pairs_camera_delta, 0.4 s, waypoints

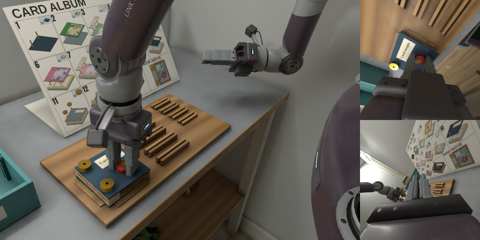R 68 -164 748, -99 -1 -11, -11 14 98, 8. L -108 83 546, -8 81 58, 92 28 -26, 26. Base. Camera 450, 7 -81 -59

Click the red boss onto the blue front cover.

R: position x=-1 y=+0 z=+0 rotation rx=-0.1 ry=+0.1 rz=-0.1 grip=+1 | L: position x=+1 y=+7 z=+5 rotation rx=-0.1 ry=+0.2 rz=-0.2 grip=-26 | base forward=+0 left=+0 turn_left=+0.0
